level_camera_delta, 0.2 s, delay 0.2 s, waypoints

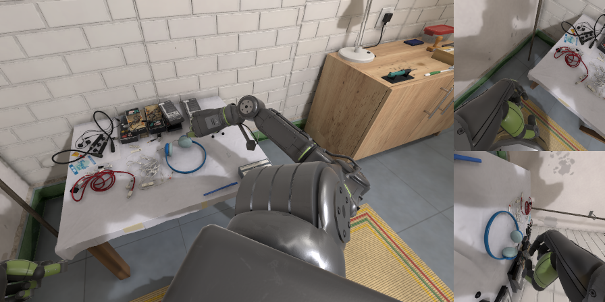R -101 484 588, -44 63 64, -85 -6 -52, 2, tips 18 34 106, 19 57 108, 6 45 63, -10 43 56, -22 42 51. L -329 471 158, 54 72 43, 84 -51 -18, 21, tips 16 -21 106, 17 -71 107, 6 -44 74, -10 -41 66, -21 -39 59. Camera 585, 0 70 71, 100 0 0

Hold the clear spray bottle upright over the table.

R444495406511463507498t501507496i501494497m500500500r500500500l501499501 L500480542518484468497t500499500i500501500m500500500r500500500l500500501
